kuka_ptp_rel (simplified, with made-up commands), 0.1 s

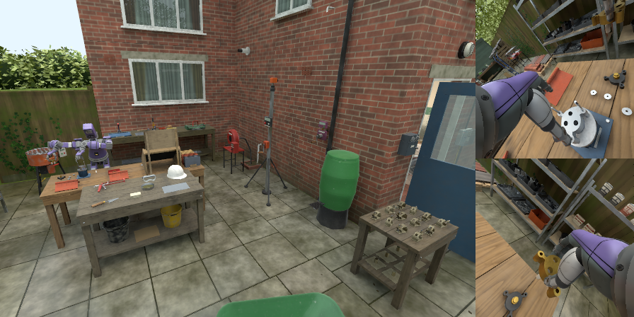R joints 157 71 -108 107 64 -109 96, 489 -438 1037, 2 -5 -100, 33 -94 6, 42, tips 15 17 125, 24 76 126, 6 72 126, -10 43 56. L joints 127 10 -79 99 62 -78 56, 512 -142 998, 6 -3 -100, -83 56 -7, 71, tips 15 12 123, 15 -104 124, 6 -44 78, -10 -40 66. Torso joints 335. Base. Camera 4045 544 2097, -85 40 -34, 42 91 1

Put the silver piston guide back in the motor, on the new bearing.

R: GRIP(26.6)
L: GRIP(71.1)
